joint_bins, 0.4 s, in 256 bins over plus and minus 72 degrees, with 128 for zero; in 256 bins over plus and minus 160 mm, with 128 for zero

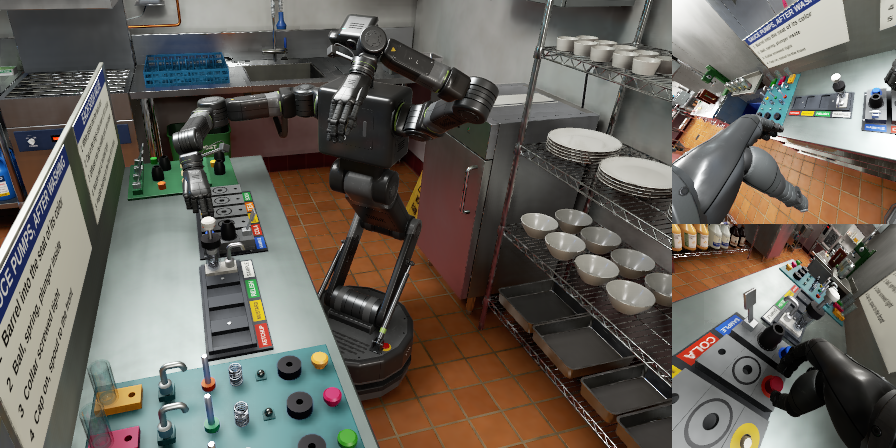R joints 86 48 -83 81 100 -56 -21, 572 -215 977, -1 3 -100, 64 77 1, 28, tips 16 25 125, 24 69 125, 6 69 126, -10 41 63, -22 39 56. L joints 129 43 -83 103 92 -97 60, 438 165 1274, 0 0 -100, -100 0 0, 96, tips 15 12 123, 21 -106 124, 4 -106 125, -13 -107 122, -28 -104 102. Torso joints 306. Base. Camera 1510 761 1705, -75 -43 -50, -50 86 2

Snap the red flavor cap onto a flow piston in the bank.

128 121 124 121 126 131 127 76 127 128 128 128 128 128 128 128 128 128 128 129 128 128 130 128 128 128 127 128 128 128 255 128 128 128 128 128 128 128 128 128 128 128 128 128 128 128 128 128 128 128
